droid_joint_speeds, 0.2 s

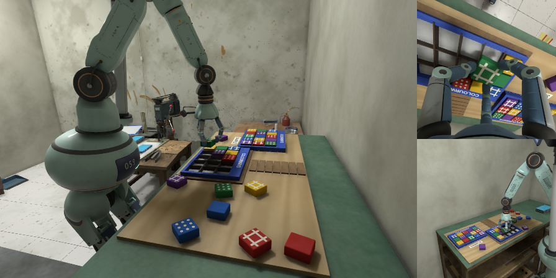R joints -21 22 127 -6 24 -54, 340 141 89, 0 0 -100, 16 99 0, 48, tips 0 -29 146, 29 16 146, -29 16 146. Torso joints 284. Base. Camera 600 -721 366, -27 92 -29, 96 27 -5

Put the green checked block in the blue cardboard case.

[0.37, -0.01, 0.29, 0.01, -0.31, -0.88, 0.77, 0.000, 0.000, 0.000, 0.000, 0.000, 0.000, 0.000, 0.000, 0.000, 0.000, 0.000, 0.000, 0.00]
